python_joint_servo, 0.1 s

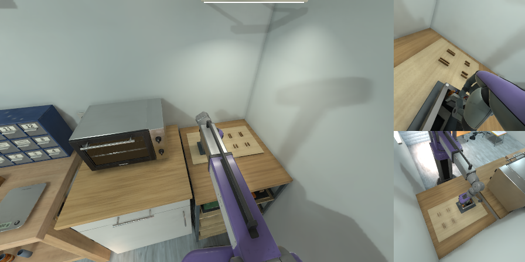R joints -6 89 192 -33 -91 98, 740 -23 77, 4 8 -100, -2 -100 -8, 0, tips 17 39 103, 20 54 102, 7 33 70, -8 29 65, -17 30 56. Torso joints 650. Base. Camera 40 164 787, 75 -6 -66, -8 -100 0
arm.servo_j([-0.108, 1.550, 0.192, -0.569, -1.588, 1.712])
arm.gripper.move(0.000)
arm.move_thumb(0.017, 0.039, 0.103)
arm.move_index(0.020, 0.054, 0.102)
arm.move_middle(0.007, 0.033, 0.070)
arm.move_ring(-0.008, 0.029, 0.065)
arm.move_little(-0.017, 0.030, 0.056)
torso.move(0.650)
base.move(0.000, 0.000, 0.000)

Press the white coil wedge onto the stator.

arm.servo_j([-0.107, 1.539, 0.192, -0.567, -1.580, 1.717])
arm.move_thumb(0.020, 0.050, 0.097)
arm.move_index(0.021, 0.045, 0.096)
arm.move_ring(-0.008, 0.028, 0.064)
arm.move_little(-0.016, 0.030, 0.057)
